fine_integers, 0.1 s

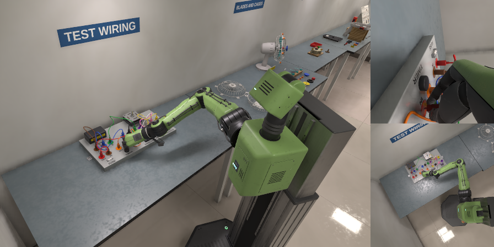R 472 -508 46, 36 -64 -68, 90 42 8, 0, tips 6 39 123, 17 57 126, 7 46 63, -11 44 55. Base. Camera 547 499 957, -29 -74 -61, -95 31 9
47183,-50818,4579,13012,19770,-4764,0,559,3874,12258,1691,5696,12571,683,4557,6288,-1076,4359,5521,0,0,0

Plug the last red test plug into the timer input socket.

47182,-50835,4513,13056,19837,-4802,27,1614,4966,11912,1844,4337,11969,633,4457,6738,-976,4259,5921,-14,0,-1
